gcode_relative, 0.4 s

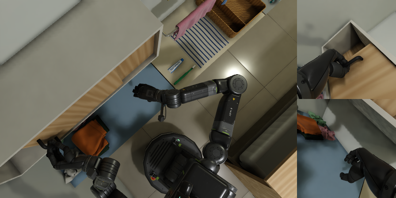R 489 -256 145, 25 8 -97, 92 30 26, 43, tips 15 18 125, 21 75 126, 4 76 126, -13 77 122, -28 79 109. L 618 92 472, 94 -33 0, -33 -94 -1, 0, tips 14 -45 122, 19 -53 125, 5 -51 123, -12 -53 121, -27 -61 109. Base. Camera 380 -161 1179, 7 -10 -99, -82 -58 0

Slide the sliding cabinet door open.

T1 G91 G1 X0.0 Y0.0 Z0.0 A0.0 B0.0 C0.0 S42.5
T2 G91 G1 X-13.6 Y-58.7 Z-0.1 A-0.2 B0.1 C-5.5 S0.0
T2 M100 (ring) -0.1 2.7 -0.6
T2 M100 (little) -0.8 -1.3 0.9
